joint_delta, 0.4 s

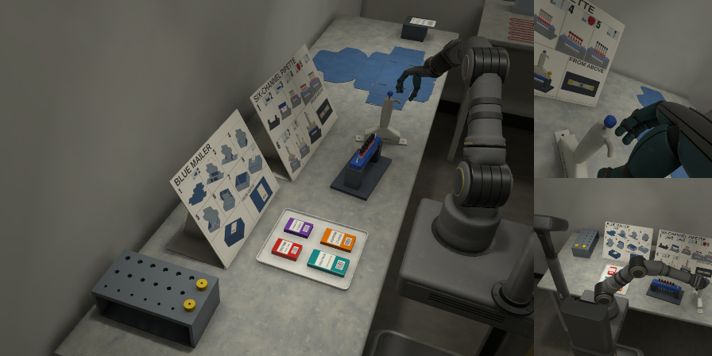R joints 70 37 -6 78 48 45 -59, 308 -497 205, 15 11 -98, 77 -64 4, 40, tips 13 14 105, 20 67 106, 5 66 105. Torso joints 573. Base. Camera 172 975 991, 30 -72 -63, -92 -39 2

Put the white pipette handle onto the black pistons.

R365470400525428394786499t500499500i500499500m500500500 B500500500
